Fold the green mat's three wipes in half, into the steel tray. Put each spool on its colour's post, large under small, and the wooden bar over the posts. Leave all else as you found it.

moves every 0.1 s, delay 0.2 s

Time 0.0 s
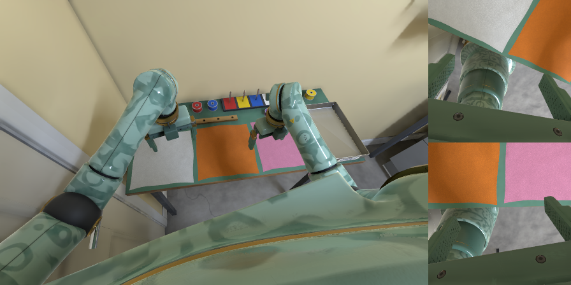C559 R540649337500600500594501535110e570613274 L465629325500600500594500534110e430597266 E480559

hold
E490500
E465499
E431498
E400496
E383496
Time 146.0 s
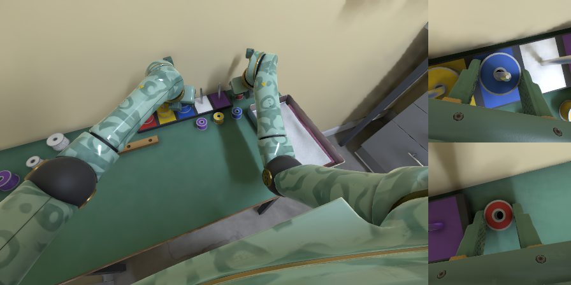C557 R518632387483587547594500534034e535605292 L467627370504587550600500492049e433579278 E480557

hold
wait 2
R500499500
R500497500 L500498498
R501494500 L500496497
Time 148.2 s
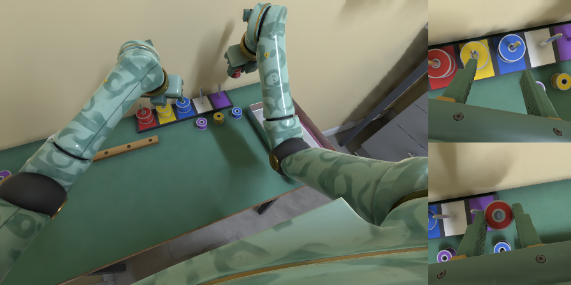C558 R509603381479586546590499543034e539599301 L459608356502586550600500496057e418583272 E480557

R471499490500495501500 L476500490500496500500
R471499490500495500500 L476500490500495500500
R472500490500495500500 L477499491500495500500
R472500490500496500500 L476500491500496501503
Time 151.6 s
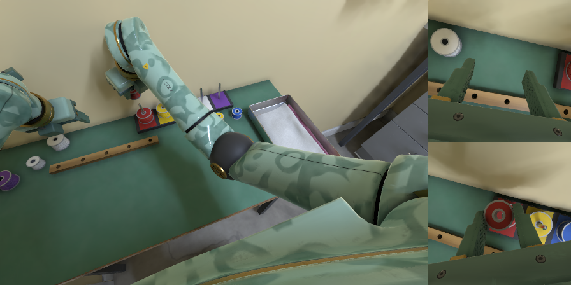C558 R435602356462587533566500575034e504585294 L397608332483587547594500534063e384585242 E480557

R500508499500501500500
R500509499
R501508500
R501508500
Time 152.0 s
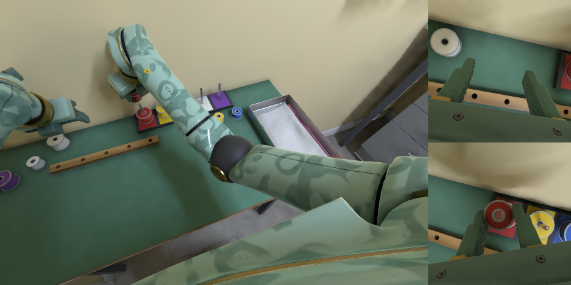C558 R435605356463587533567500574034e504586293 L397608332483587547594500534063e384585242 E480557

R501509500
R500507499
R500505499
hold
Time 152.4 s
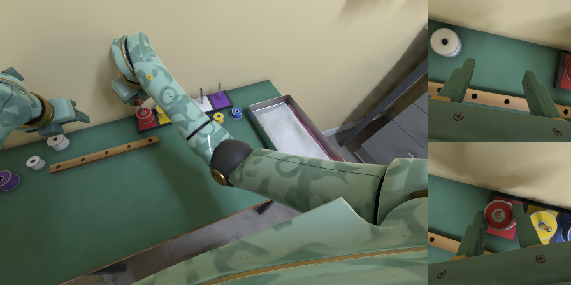C558 R435610356463587533567500574034e505588291 L397608332483587547594500534063e384585242 E480557

hold
hold
R500501500
R500503500e503501502
R500504500501500500500
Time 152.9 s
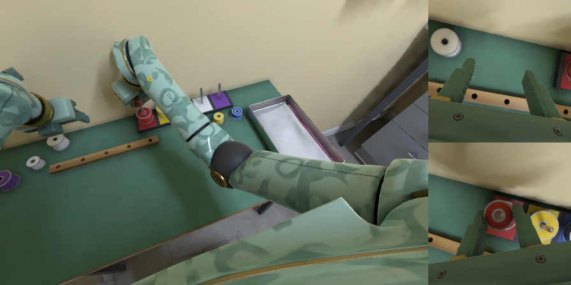C558 R435610356463587533567500574034e504588291 L397608332483587547594500534063e384585242 E480557

R501504500
R500506500
R500506499
R500505499
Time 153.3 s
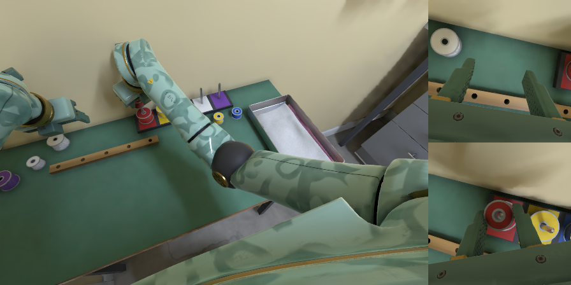C557 R435612356463586534567499574034e505589291 L397608332483587547594500534063e384585242 E480557

R500505500
R500505500
R500505500
R500505500
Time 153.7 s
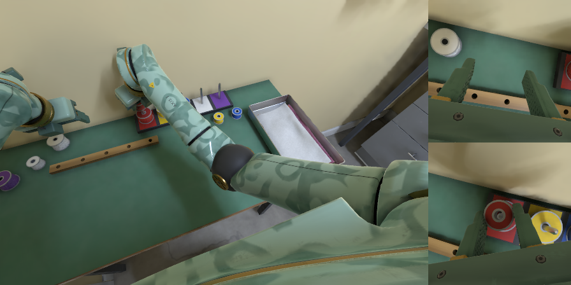C557 R435615356463586534567500574034e505590290 L397608332483587547594500534063e384585242 E480557

R500505500
R500506500
R500506499
R500506500e504502503
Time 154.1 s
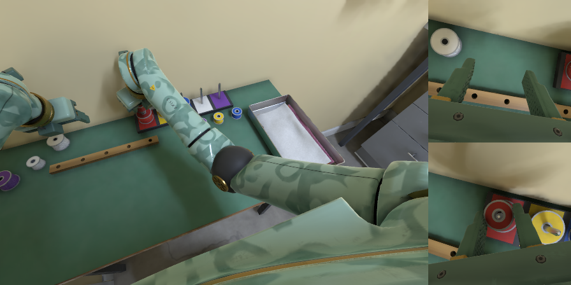C557 R435617356463586534567500574034e505590289 L397608332483587547594500534063e384585242 E480557

R501505500
R501505500
R500504500e504501504
R500503499
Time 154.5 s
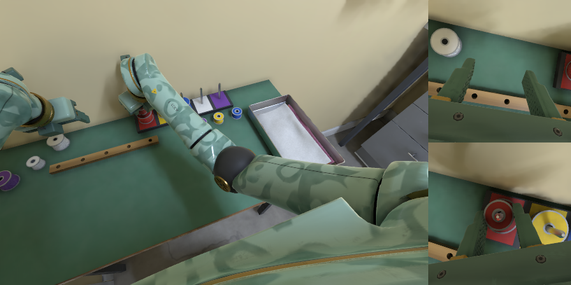C558 R435620356463586534567499574034e506591290 L397608332483587547594500534063e384585242 E480557

hold
hold
R500500500500500499511
hold
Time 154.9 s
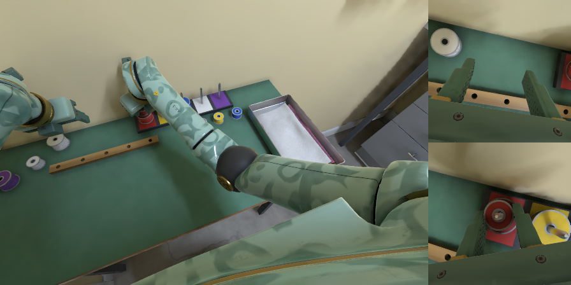C558 R435621356463586534567500574034e508591290 L397608332483587547594500534063e384585242 E480557

hold
hold
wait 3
R501497498
R503493497
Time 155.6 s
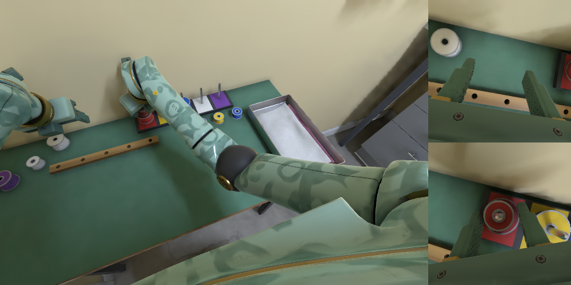C558 R435621356463587534567499574045e507591291 L397608332483587547594500534063e384585242 E480557

R505489496
R506486494
R508482493
R510479492e508503505
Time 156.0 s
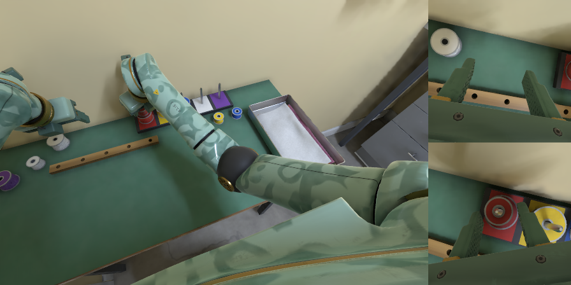C558 R436618355463586534567499574045e508592290 L397608332483587547594500534063e384585242 E480557

R514480492
R518483493499501500500
R524489494499503500500
R529496496500505500500
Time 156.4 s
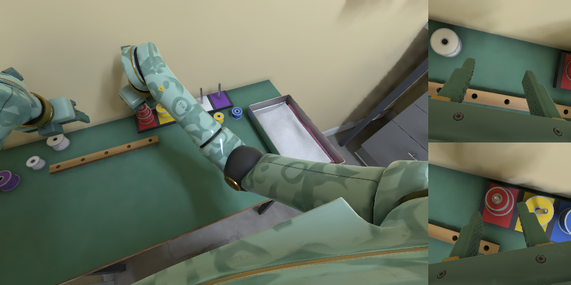C558 R442609351463586534567499574045e513594292 L397608332483587547594500534063e384585242 E480557

R532500498500505500500e523513502
R533502499499505500500e524512503
R533502499499505499500
R533502498499506499500e516512493
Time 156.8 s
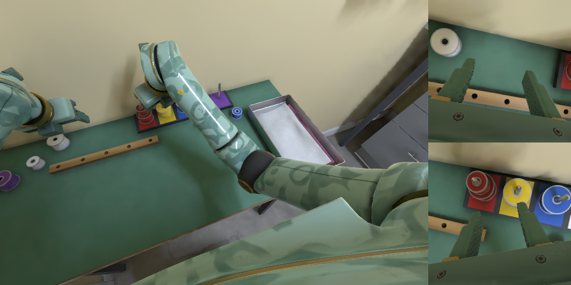C557 R453608350465586537572499570045e519598292 L397608332483587547594500534063e384585242 E480557

R533502498500506500500e515512491
R534503499500506500500
R534503499500505499500
R533503499499505499500
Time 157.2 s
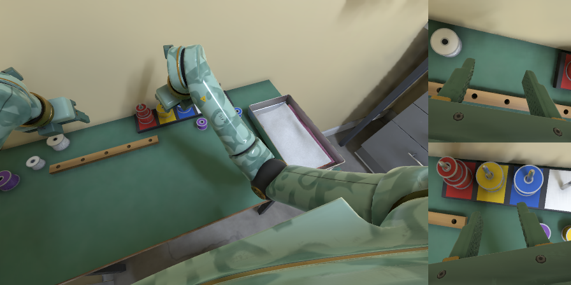C557 R467609350468586539577500564045e527603290 L397608332483587547594500534063e384585242 E480557

R532505500499505499500
R532508501500506500500e522508494
R531512502500506500500
R529513503500505500500
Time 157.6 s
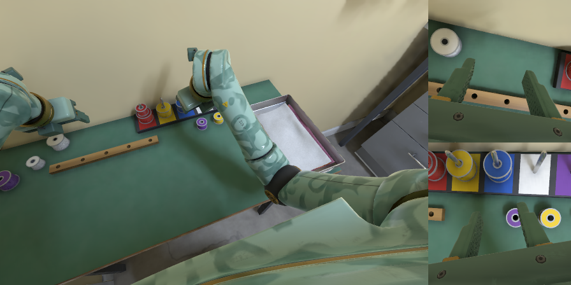C557 R480611350471587540581500558045e535607288 L397608332483587547594500534063e384585242 E480557

R527514503500505499500
R526513503500504499500
R523513503500504500500e513506490
R520511502500503500500e511505491
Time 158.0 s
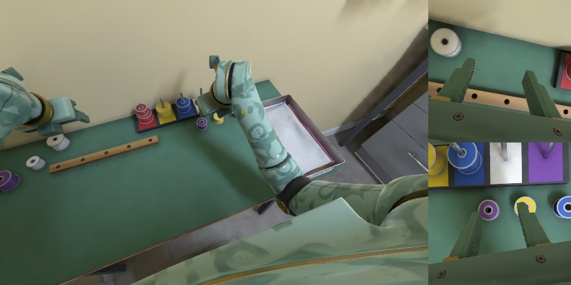C558 R493617351475587543586500551045e544612282 L397608332483587547594500534063e384585242 E480557

R515508501500503500500e507503493
R510505501
R506503501
R503501500
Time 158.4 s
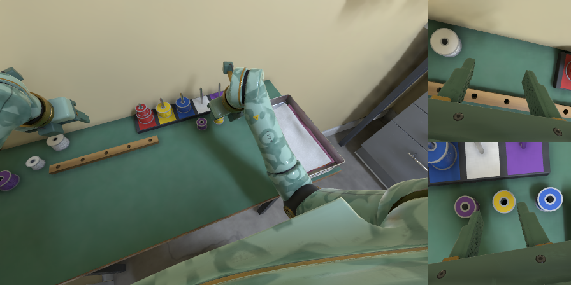C557 R500621352476587543588500548045e547613279 L397608332483587547594500534063e384585242 E480557

R501500499500501500500
hold
hold
R499501501
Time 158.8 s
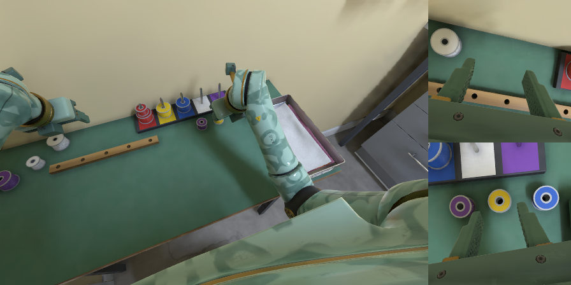C557 R500622352476587544588500547045e547614278 L397608332483587547594500534063e384585242 E480557

R499504502e492501495
R498508502e487502491
R497511502e486502489
R497512503e488501490
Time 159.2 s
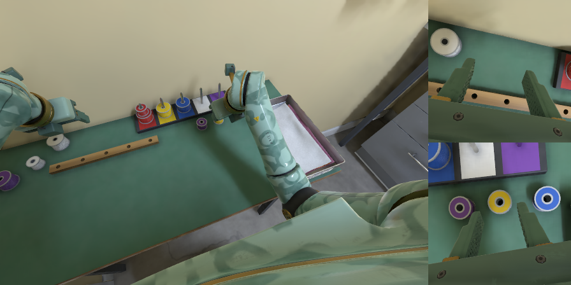C558 R500623353476587544588500547045e544614276 L397608332483587547594500534063e384585242 E480557

R497512504e492501493
R498512505
R497511505501501500500
R498509505
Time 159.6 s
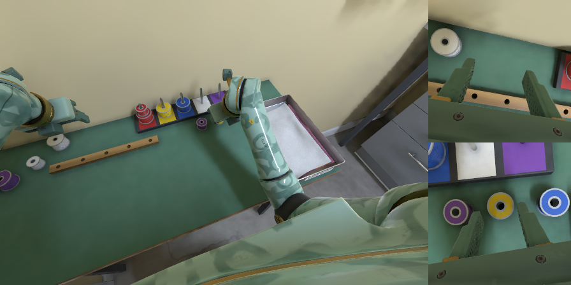C557 R499628354476587543588500547045e541614274 L397608332483587547594500534063e384585242 E480557

R498507504
R499504502
hold
hold
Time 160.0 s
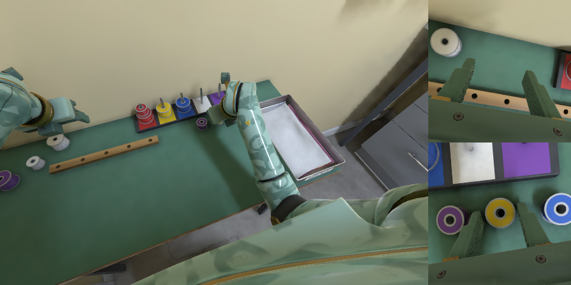C558 R498632356477587544589500547045e538614272 L397608332483587547594500534063e384585242 E480557

R500500500500500500460
R500500500500500500460
R500500500500500500490
R500500500500500500490
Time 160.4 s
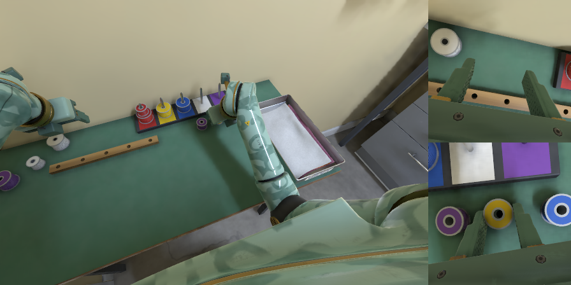C557 R498632356477587544589500546035e538614272 L397608332483587547594500534063e384585242 E480557

R500500500500500500490
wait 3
R500496500
R500492500500499500500
R499487500
R499483500e504497512
R498479501500499500500e505496515
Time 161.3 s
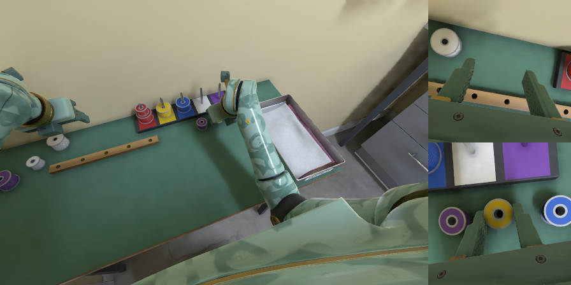C558 R498629356476587544588500547035e538614274 L397608332483587547594500534063e384585242 E480557

R497476502e504494518
R493475502500498500500
R489475502500498500500
R485479502500497500500
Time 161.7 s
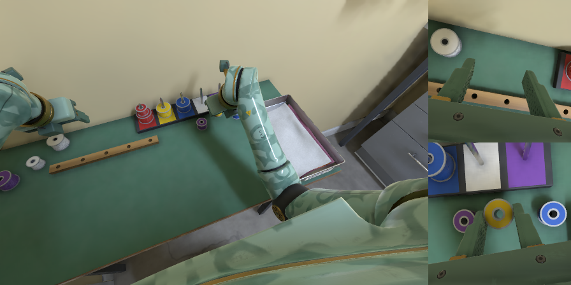C558 R496621357476587544588500548035e540612279 L397608332483587547594500534063e384585242 E480557

R480481502500497500500
R477483503500497500500e489490517
R476483502500496500500e488489516
R476484503500496501500e487488514
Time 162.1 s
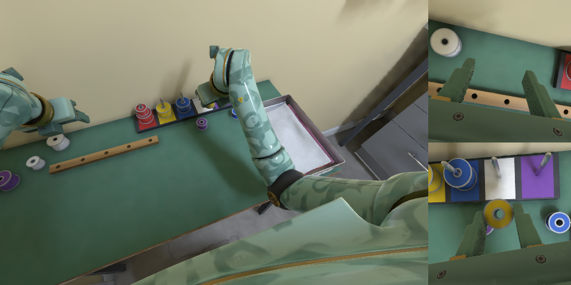C557 R488612358474587543585499552035e536607288 L397608332483587547594500534063e384585242 E480557

R476484503500497501500
R475485502500497500500
R475488502500496500500
R473491502500496500500
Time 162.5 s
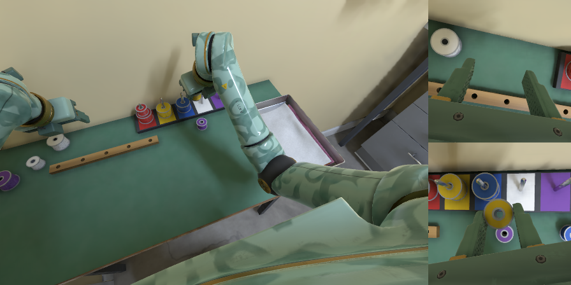C557 R478606360472587541583500556035e530602293 L397608332483587547594500534063e384585242 E480557

R473494503500496501500e482489504
R472496503501496501500e483489503
R472497502501496500500
R472497502500496500500
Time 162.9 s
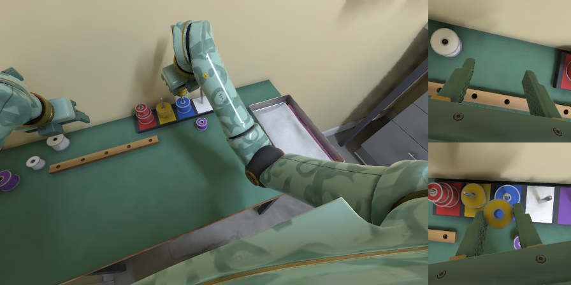C558 R468603361470587539580500560035e524599295 L397608332483587547594500534063e384585242 E480557

R474498502500496501500
R477498502500496501500
R482499502501497500500
R487499501501498500500
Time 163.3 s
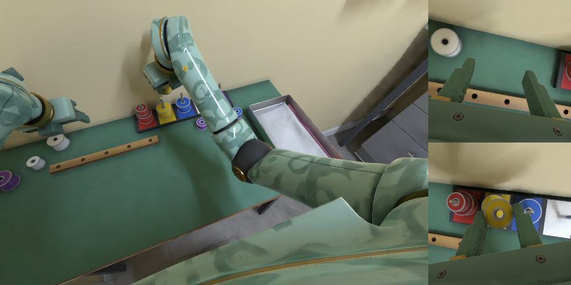C558 R456603362468587537576500565035e516594296 L397608332483587547594500534063e384585242 E480557

R490499501
R495499500500499501500
hold
R500499499
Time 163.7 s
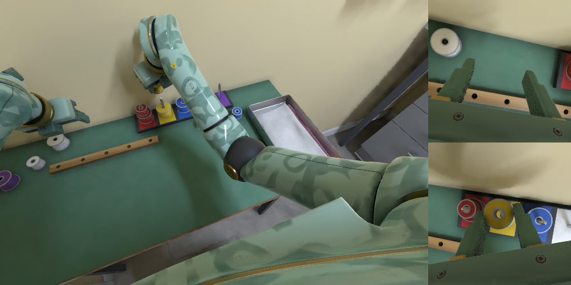C558 R451602363467587537574500567035e511590295 L397608332483587547594500534063e384585242 E480557

hold
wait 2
R501502500
R501506499e503503500
R501509499500501499500
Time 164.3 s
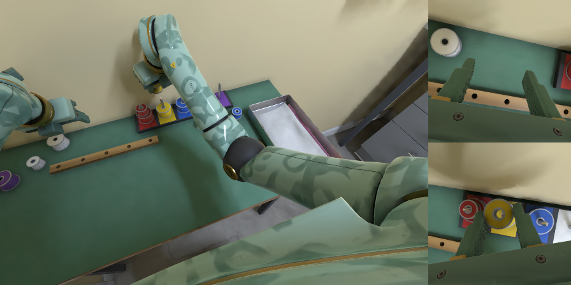C558 R451603363466587537574500567035e511590295 L397608332483587547594500534063e384585242 E480557

R502510499
R501511500
R501511499
R501509499
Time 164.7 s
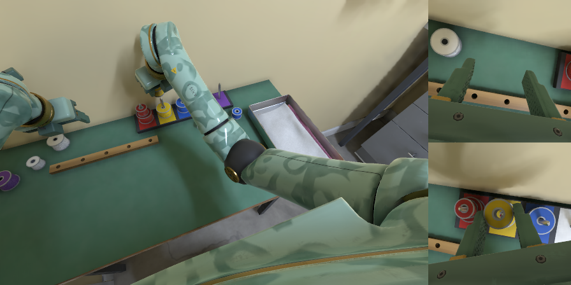C558 R451606362467587537574499567035e512592295 L397608332483587547594500534063e384585242 E480557

R500507499
R500504500
hold
hold
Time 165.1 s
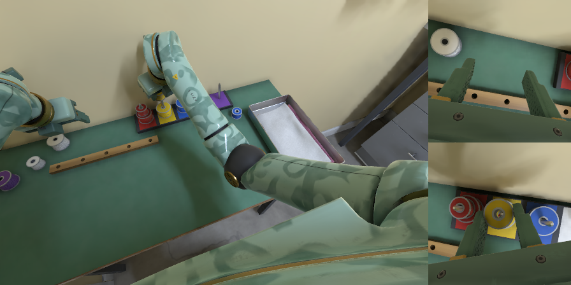C558 R451610362467587537574499567035e512593292 L397608332483587547594500534063e384585242 E480557

hold
R501501499500500501500
R501503499
R501505499
R500505500
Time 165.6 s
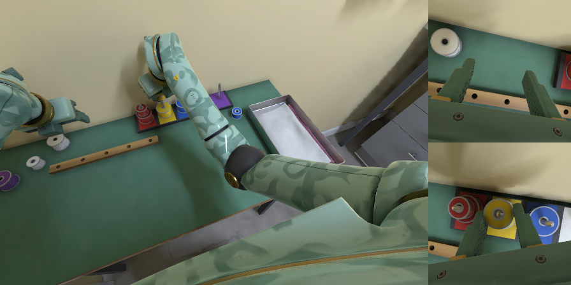C558 R451611362466587537574500567035e512594292 L397608332483587547594500534063e384585242 E480557

R500506500
R500505500
R500505500
R500505500
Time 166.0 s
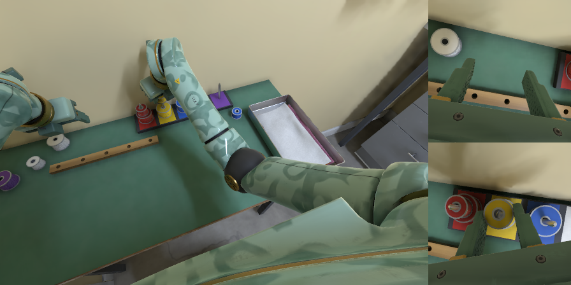C557 R451614362466587537574500567035e512595291 L397608332483587547594500534063e384585242 E480557

R500506500
R500506500
R500505500e503502501
R500505500
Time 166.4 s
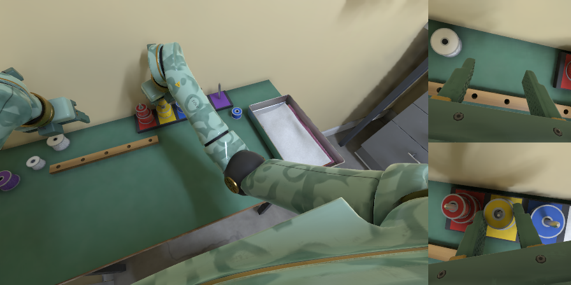C557 R451616362466587537574500567035e512595290 L397608332483587547594500534063e384585242 E480557

R501505500
R500506500
R500506500
R500505500
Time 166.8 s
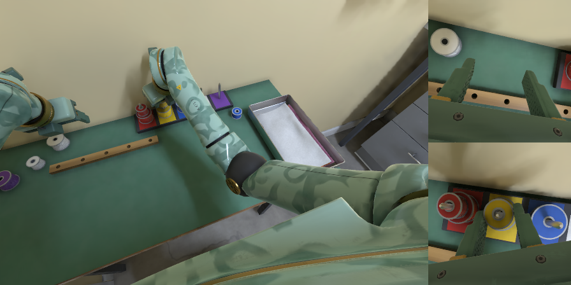C557 R451618362466587537574500567035e513596290 L397608332483587547594500534063e384585242 E480557

R500505500
R500504500
hold
hold
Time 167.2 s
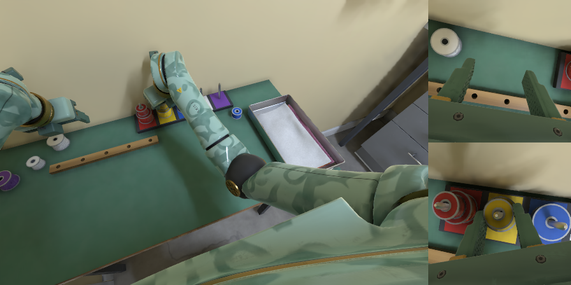C557 R451621362466587537574500567035e512596289 L397608332483587547594500534063e384585242 E480557

hold
R500500500500500500510
hold
hold
hold
